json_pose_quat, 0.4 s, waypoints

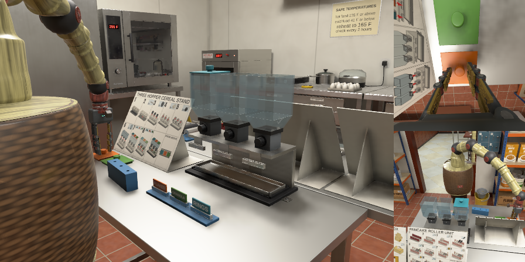R 660 457 38, -1 1 -100, -97 25 1, 42. Base. Camera -208 -598 435, 81 53 -24, 54 -84 -2
{"arm": {"position": [0.660, 0.457, 0.038], "rotation": [0.002, 0.611, -0.792, -0.005], "gripper": 0.042}, "base": [0.000, 0.000, 0.000]}

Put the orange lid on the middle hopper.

{"arm": {"position": [0.660, 0.458, 0.036], "rotation": [-0.002, 0.611, -0.792, -0.006], "gripper": 0.017}}
